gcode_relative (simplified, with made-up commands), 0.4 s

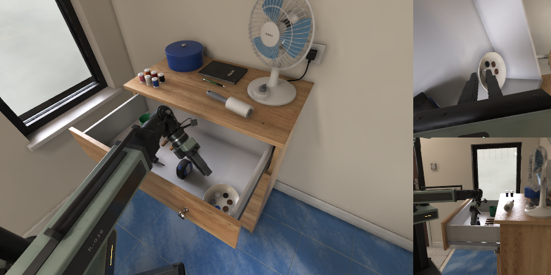R 467 349 77, 46 -54 -71, 33 -63 70, 19. Camera 395 -87 724, 13 68 -72, 97 -23 -4

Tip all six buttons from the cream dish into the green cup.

G91 G1 X-6.8 Y-14.8 Z-10.8 A0.0 B6.4 C-3.0 S19.0
